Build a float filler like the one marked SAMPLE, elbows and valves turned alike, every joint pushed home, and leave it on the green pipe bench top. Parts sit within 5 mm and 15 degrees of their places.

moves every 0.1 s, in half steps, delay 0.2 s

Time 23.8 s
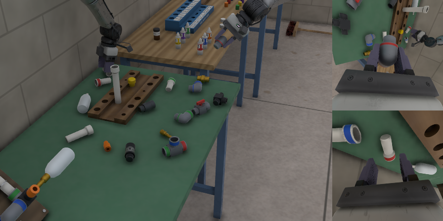C533 R420710667478596486553500415050e419594635 L543663626429570493431433527034e634617685

R495550496
R495546496
R499538497
R499528497
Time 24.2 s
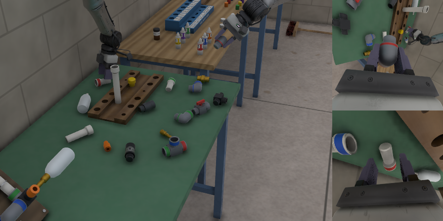C533 R419719666478597486553500415050e422600637 L543663626429570493431433527034e634617685

R499522497501500498460
R498514499501500498460
R497506501500500500460
hold
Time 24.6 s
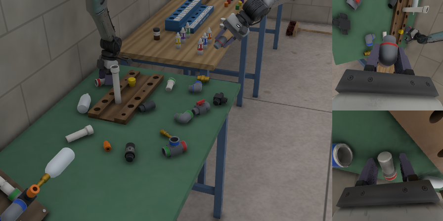C533 R419725665479597486553500415050e425605640 L543663626429570493431433527034e634617685

R500500500500500500460
R500500500500500500466
hold
hold
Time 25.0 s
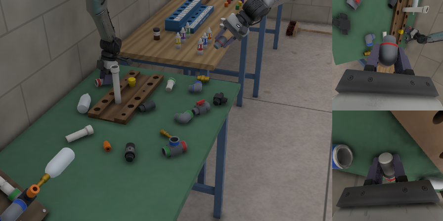C533 R419725666479597486553500415025e426605640 L543663626429570493431433527034e634617685

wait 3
R501490498 L498498499
R501476498 L494496500498498499500
R498458499e482470478 L488494498494496498500
R501446498500504500500 L484494499495496496500
R517440485497518501500 L482492498493494496500
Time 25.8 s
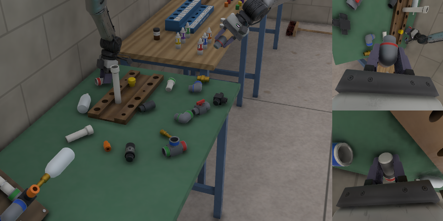C533 R419723665478597486553500415025e425604639 L542663626429571493431433527034e634617685

R535440469493536502500 L478488497491494495500
R560444450491558503500 L473486498489492494500
R579446437489576503500 L470484497488490492500
R590446428487584500500 L466482496486488491500
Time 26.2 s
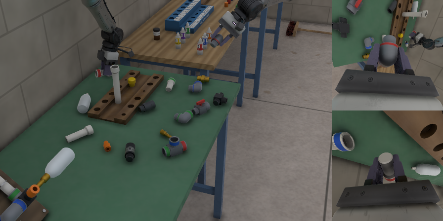C533 R422711663476596487542498409025e420594634 L538661626432572486428437528034e632618685

R592446428489588501500e500468466 L462480494486488491500
R592446428492588500500e504472466 L459480496484488491500
R594446427492588498500e506474468 L462480494484488491500
R594444427497588497500 L465480497486488491500
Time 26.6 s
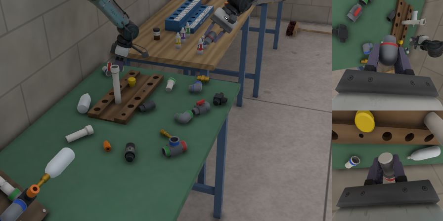C533 R439700649469595495487491401025e418586628 L531658625438574475422444528034e626621686

R596444427500588494500 L468482496488490492500
R601444425502586492500 L471484497488492492500
R601444425505586491500 L473486498489492494500
R602444427509584490500 L479490500491494495500
